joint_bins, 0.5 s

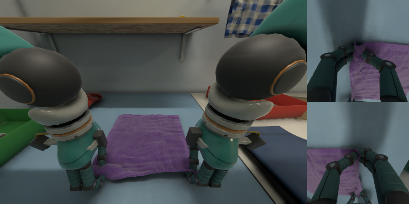R joints 104 43 -121 121 -107 42 103, 332 -98 30, 4 8 -100, -100 0 -4, 0, tips 0 -8 147, 12 4 147, -12 4 148. L joints 87 51 -103 121 -112 61 96, 341 134 17, 5 0 -100, 100 3 5, 14, tips 0 16 145, 12 -15 146, -12 -15 146. Torso joints 485. Base. Head 0 29. Camera 199 0 288, 88 0 -48, 0 -100 0

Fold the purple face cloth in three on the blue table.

128 128 128 127 128 128 127 0 128 128 128 128 128 128 128 128 128 130 127 125 126 126 126 129 0 128 126 129 128 132 128 128 133 128 128 128 128 128 128 128
